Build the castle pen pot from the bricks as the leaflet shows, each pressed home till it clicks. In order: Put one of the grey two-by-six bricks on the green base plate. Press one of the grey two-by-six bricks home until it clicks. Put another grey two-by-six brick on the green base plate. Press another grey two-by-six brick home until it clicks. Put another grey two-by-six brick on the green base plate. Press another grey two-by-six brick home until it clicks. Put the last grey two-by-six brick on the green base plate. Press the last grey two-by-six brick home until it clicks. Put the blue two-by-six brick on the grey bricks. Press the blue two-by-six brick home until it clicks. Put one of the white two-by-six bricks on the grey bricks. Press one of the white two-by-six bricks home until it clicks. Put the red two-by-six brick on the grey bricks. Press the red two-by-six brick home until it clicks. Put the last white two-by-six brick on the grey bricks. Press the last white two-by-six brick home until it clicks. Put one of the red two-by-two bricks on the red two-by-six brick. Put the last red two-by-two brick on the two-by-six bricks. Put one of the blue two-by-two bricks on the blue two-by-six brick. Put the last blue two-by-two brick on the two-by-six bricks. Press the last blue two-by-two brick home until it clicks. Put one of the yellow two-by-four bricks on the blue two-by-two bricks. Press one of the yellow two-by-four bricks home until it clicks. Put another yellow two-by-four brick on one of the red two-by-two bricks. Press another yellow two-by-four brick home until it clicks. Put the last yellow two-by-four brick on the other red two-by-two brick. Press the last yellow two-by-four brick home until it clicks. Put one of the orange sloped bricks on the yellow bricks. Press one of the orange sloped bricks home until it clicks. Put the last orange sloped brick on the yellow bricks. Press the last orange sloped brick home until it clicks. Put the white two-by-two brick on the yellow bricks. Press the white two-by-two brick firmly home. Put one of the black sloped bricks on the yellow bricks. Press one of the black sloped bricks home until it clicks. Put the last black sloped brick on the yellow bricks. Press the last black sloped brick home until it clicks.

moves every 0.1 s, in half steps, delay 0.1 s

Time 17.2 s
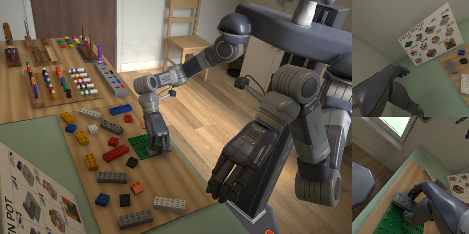C533 R503673453501600500548499413036t514522624i523573625m507573625r490541558l478541553e518640542 L540610357500600500575500566096t515512623i521394624m504394625r487393622l472396602e602623370

R502494501r500500503l501499503
Rr500500502l500500503
R502486499r500500502l500500502
R502468499r500500502
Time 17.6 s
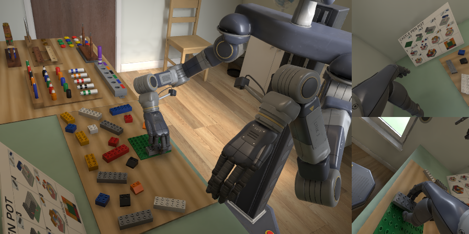C533 R503672453501600500548499413037t515521624i523573625m507573625r490540562l478540557e517639542 L540610357500600500575500566096t515512623i521394624m504394625r487393622l472396602e602623370

R494466510505500503500r500500502e478476504
R485480527513500511500r500500502l500500501e474468510
R485494529515498510500r500500502
R494504516l500499501
